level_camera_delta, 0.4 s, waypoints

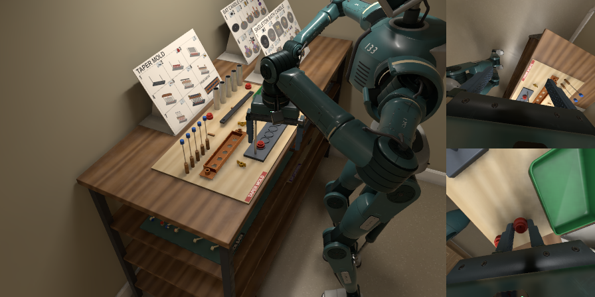R 241 842 1342, 0 100 0, -72 0 69, 29. L 99 584 712, 0 100 0, -95 0 30, 110. Base. Camera 1742, -4 65 76, 100 5 0

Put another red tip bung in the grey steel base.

R491396481500500500489 L500500500 B500500500
